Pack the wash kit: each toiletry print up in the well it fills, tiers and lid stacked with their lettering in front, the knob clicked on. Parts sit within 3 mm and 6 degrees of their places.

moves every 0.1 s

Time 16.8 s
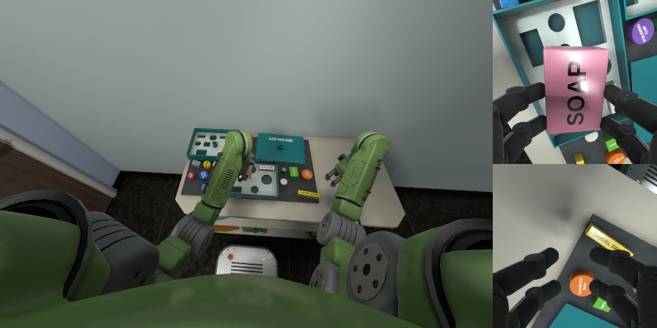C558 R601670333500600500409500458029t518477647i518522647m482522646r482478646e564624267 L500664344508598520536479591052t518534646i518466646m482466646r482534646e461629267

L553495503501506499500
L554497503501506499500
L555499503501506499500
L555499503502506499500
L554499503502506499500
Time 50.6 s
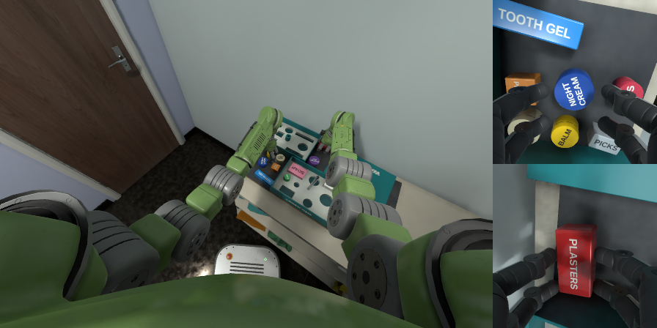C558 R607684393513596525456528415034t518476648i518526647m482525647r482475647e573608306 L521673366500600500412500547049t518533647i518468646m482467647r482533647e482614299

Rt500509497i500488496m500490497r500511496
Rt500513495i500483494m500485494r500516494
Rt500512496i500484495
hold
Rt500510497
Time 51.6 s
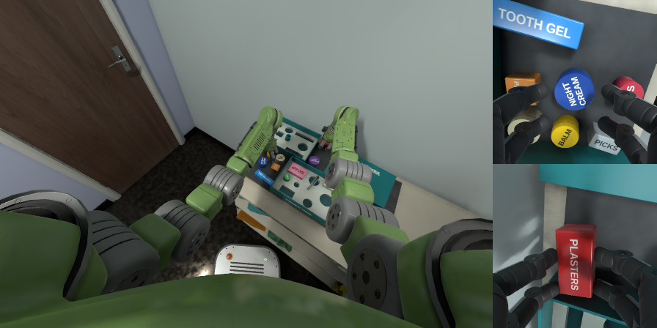C558 R607676393512596525455528415031t518478646i518524646m482524646r482477646e572609304 L521673366500600500412500547049t518533647i518468646m482467647r482533647e482614299

R495469495499508503500
R491474492499514505500
R487480489499521507500
R483487485498528508500
R481489484498533509500
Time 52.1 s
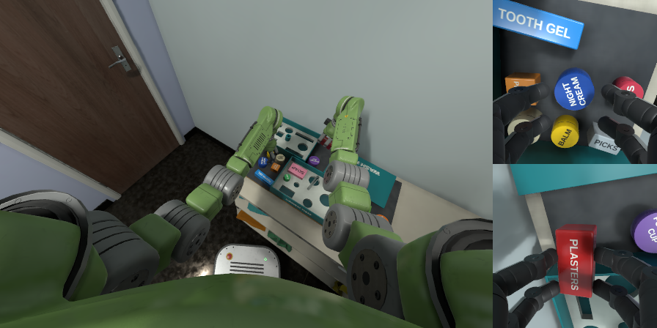C558 R601666388510598520425520436031t518478646i518524646m482524646r482477646e570609302 L521673366500600500412500547049t518533647i518468646m482467647r482533647e482614299

R480491483497536510500
R480492482497537510500
R479492482496536509500
R480493483495536508500
R480492484495536507500
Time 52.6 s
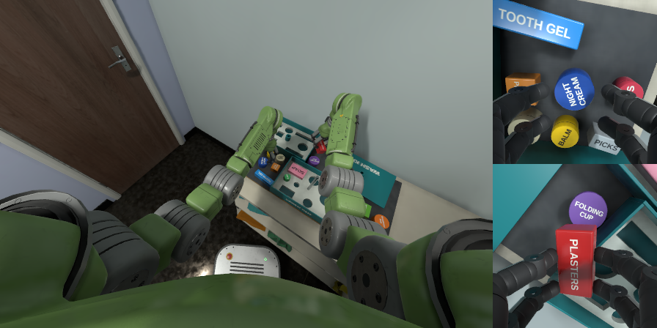C558 R591662379503600509400504496031t518478646i518524646m482524646r482477646e567611300 L521673366500600500412500547049t518533647i518468646m482467647r482533647e482614300

R480493483495536507500e495497498 Le501500502
R480493482495535506500
R480494479494536505500
R478496476493536504500
R477498472492537504500
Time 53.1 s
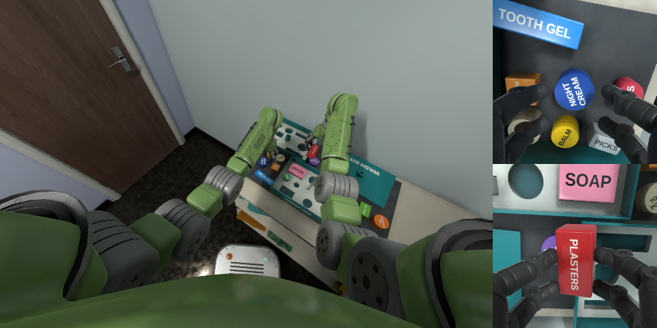C558 R581660368497600499418498557031t518478646i518524646m482524646r482477646e564614296 L521673366500600500412500547049t518533647i518468646m482467647r482533647e482614300

R476501469492537503500
R476503466492536502500e491505481 Le500500502
R476504465491535501500
R476504464491535501500
R476504465491535500500
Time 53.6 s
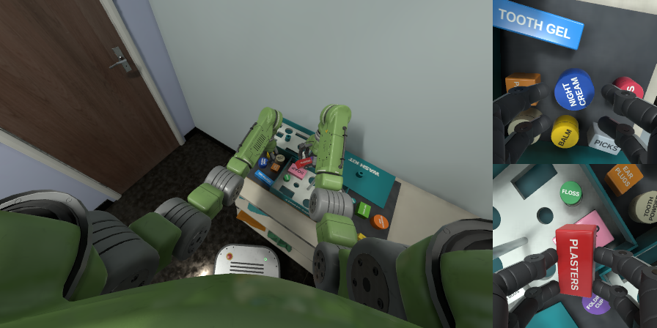C558 R568662351491599490470507595031t518478646i518524646m482524646r482477646e559618285 L521674366500600500412500547049t518533647i518468646m482467647r482533647e482615300

R476504465490535500500
R475505464489536499500
R474505463488536498500
R476505464488534497500
R478506466489532497500
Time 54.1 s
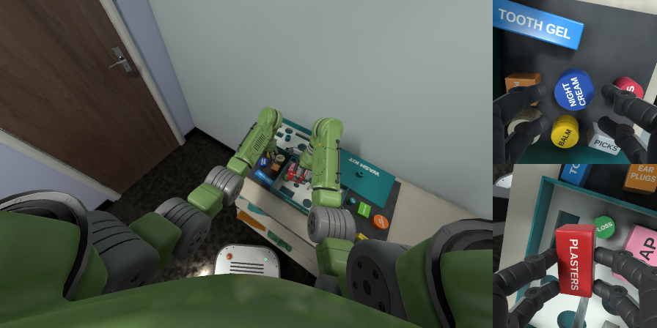C558 R556665332484597479532525591031t518478646i518524646m482524646r482477646e554615271 L521674367500600500412500547049t518533647i518468646m482467647r482533647e482615300

R481509472491526497500
R486512480493519497500
R492515488495512498500
R496518494497506500500m500485495r500513496
R498518498
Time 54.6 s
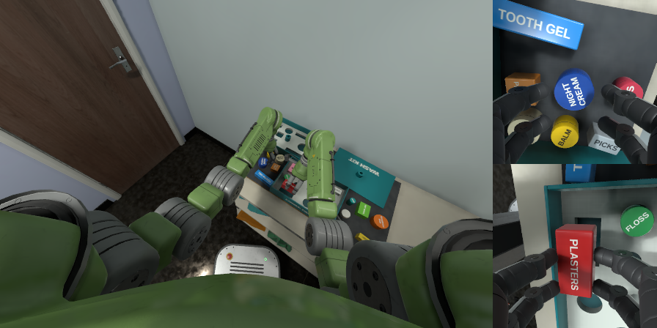C558 R551673325481595474555532577031t518478646i518524646m482524646r482477646e552619264 L521674367500600500412500547049t518533647i518468646m482467647r482533647e482615300

R499516499
R499511499
R499506499
hold
hold
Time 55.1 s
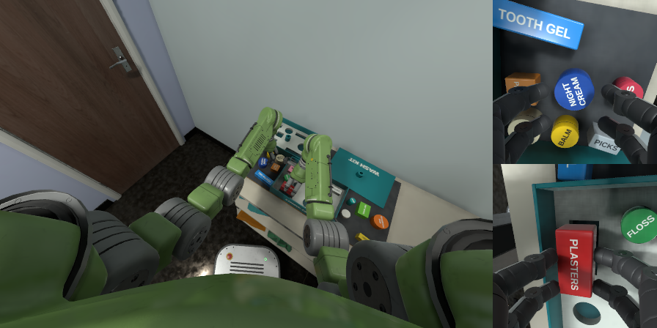C558 R551677325481595474555532577031t518478646i518524646m482524646r482477646e552624264 L521674367500600500412500547049t518533647i518468646m482467647r482533647e482615300

hold
hold
hold
R500499499
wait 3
R499501499
R499502499
R499504499
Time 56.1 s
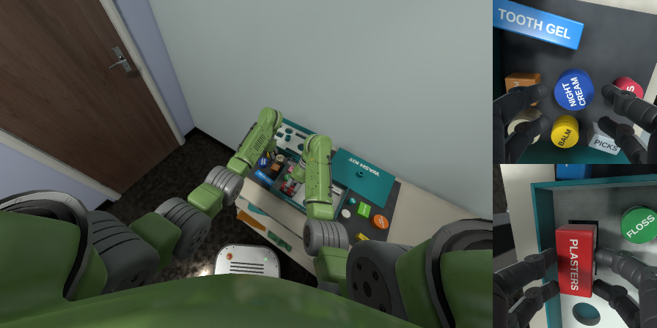C558 R551678325481595474555532577031t518478646i518524646m482524646r482477646e552624264 L521674367500600500412500547049t518533647i518468646m482467647r482533647e482615300

R499506499500499500500e500501502
R499507499e500501502
R499506499e500501502
R499506499500500500500
R499505500
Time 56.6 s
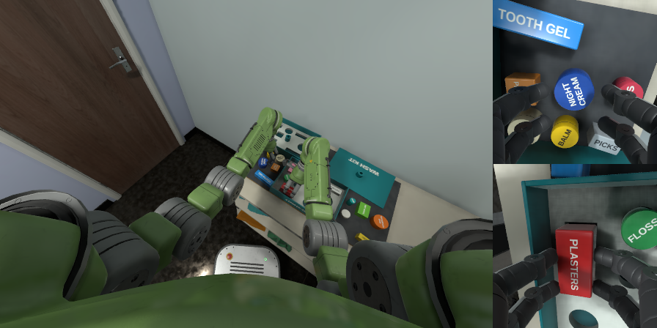C558 R551681325481595474554532578031t518478646i518524646m482524646r482477646e552625264 L521674367500600500412500547049t518533647i518468646m482467647r482533647e482615300

R500504500
hold
hold
hold
Rt500505499i500492498m500492498r500507499 L499503499
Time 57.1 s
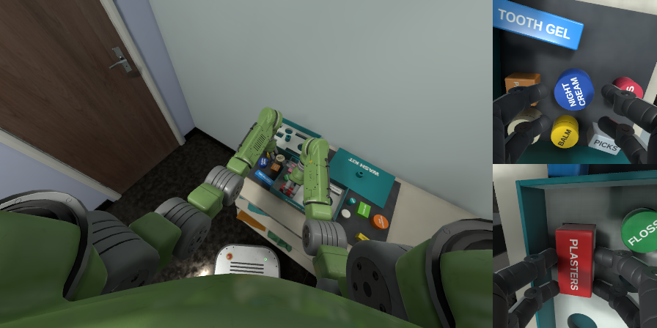C558 R551683325481595474554532577031t518477646i518524646m482524646r482477646e553626265 L521674367500600500412500547049t518533647i518468646m482467647r482533647e482615300

Rt500501500i500500501m500499500r500501500 L500507499
R500498501t500499500i500501500m500501500r500499500 L500513499
Rt500499500i500502500m500502500r500499500 L500517500
R500497500t500498500m500502500r500498500 L500518499
R500494500 L500515499t500496500i500502501m500503500r500497500
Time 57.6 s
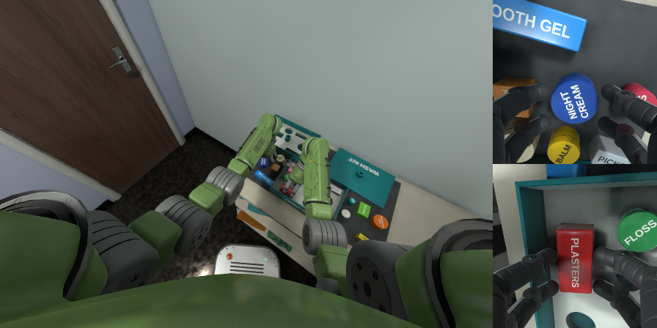C558 R551682325481595474554532578035t518475647i518527647m482526646r482475647e552626265 L521682367500600499412500547049t518533647i518468646m482467647r482533647e482616300

R500487500 L499510499501500499500t500494500i500504501m500505500r500495500
R500479500t500498500e501482503 L499505499t500494500m500505500r500495500e499503500
R500471500r500499500e501472504 Lt500494500i500505500m500506500r500495500e500503500
R502466502501498500500e501468505 L499499499t500494500i500506500m500506500r500495500e500502501
R506465508503492500500 Lt500499500i500506500m500506500r500495500
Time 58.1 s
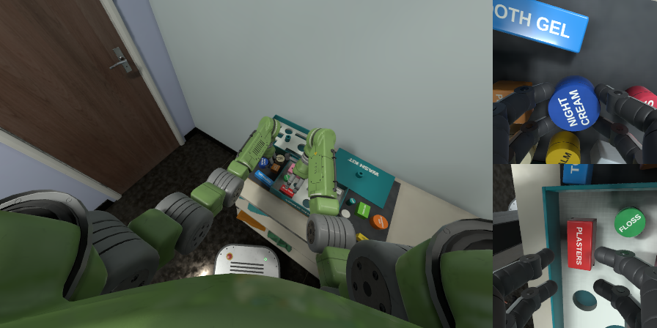C558 R552669327482595475552531579038t518473647i518527647m482527646r482474647e553616266 L521685367500600500412500547037t518526648i518473647m482473647r482526647e482619300

R511465515506485501500 Lt500500499i500501500m500500499r500495500
R517467523510477501500 Lt500494498i500505498m500505498r500496499
R524469527512470500500 Lt500488497i500511497m500511497r500489497
R530470521513465499500 L499496499t500488497i500514496m500514496r500488496
R534471510513463498500e506495500 L499491499m500514496
